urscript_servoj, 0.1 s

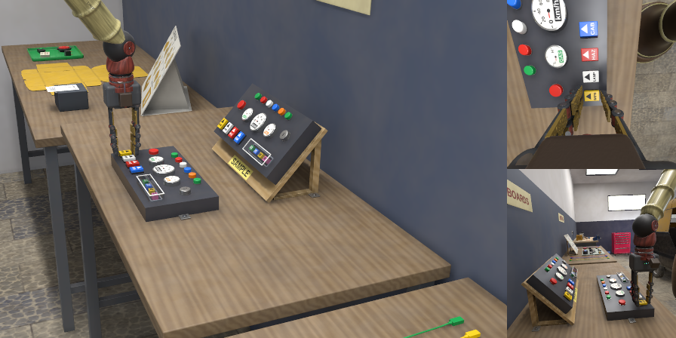R joints -7 27 31 82 0 39 117, 640 79 922, 0 0 -100, -94 34 0, 38. Torso joints 279. Camera -248 -1361 1545, 64 67 -38, 73 -68 2
servoj([-0.1268, 0.4643, 0.5450, 1.4386, 0.0031, 0.6847, 2.0392])
rq_move(182)
set_torso([0.279])

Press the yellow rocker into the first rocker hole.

servoj([-0.1250, 0.4482, 0.5397, 1.4457, 0.0019, 0.7000, 2.0208])
